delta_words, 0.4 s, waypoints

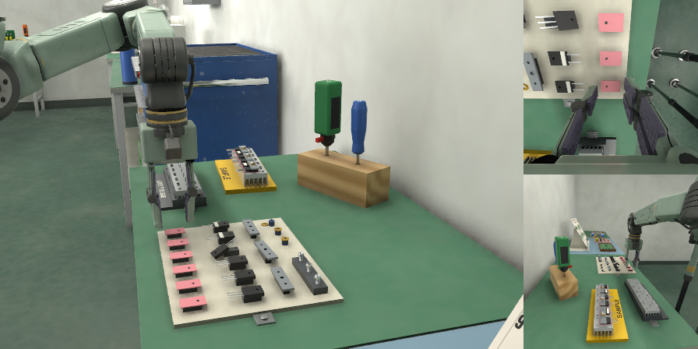R -150 320 813, 0 100 0, -97 0 -25, 40. Base. Camera 1130, 0 30 95, 100 1 0

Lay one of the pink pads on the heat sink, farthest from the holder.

R down 20 tipaway 0 B500500500
